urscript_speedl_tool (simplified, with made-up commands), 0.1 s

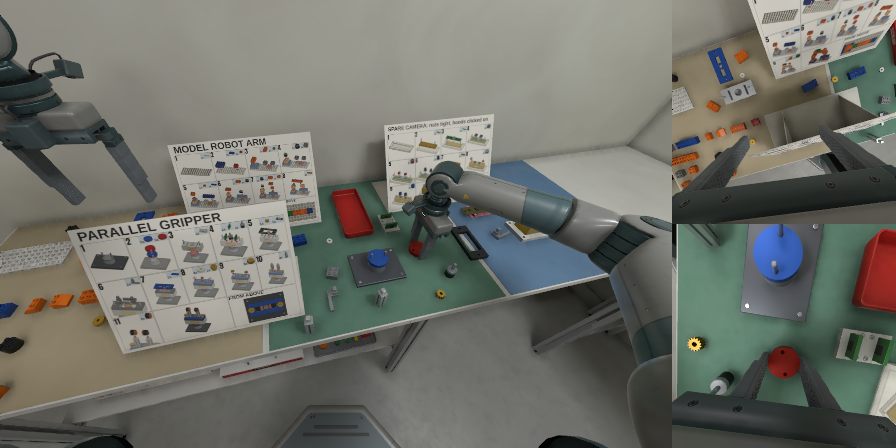R 258 592 464, 0 100 0, -23 1 97, 55. L -439 298 363, 0 100 0, 100 0 6, 128. Base. Head 0 46. Camera 607, 0 72 69, 100 0 0

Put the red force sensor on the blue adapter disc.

right: speedl(in_tool([0.008, -0.002, -0.239, 0.00, 0.00, 0.00]), a=5)
right: rq_move(166)
left: speedl(in_tool([0.000, 0.000, 0.000, 0.00, 0.00, 0.00]), a=5)
left: rq_move(0)
set_base([0.000, 0.000, 0.00])
set_head([0.00, 0.00])
